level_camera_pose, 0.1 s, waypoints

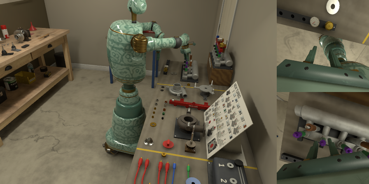R 459 731 1872, 24 97 7, 30 0 -95, 33. L 188 709 1846, 0 100 0, -21 0 -98, 41. Base. Camera 851, 0 50 86, 100 0 0
R615683718524597507530500405033 L547677712500600500479500402041 B500500500

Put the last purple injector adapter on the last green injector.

R615683718525597507528500404036
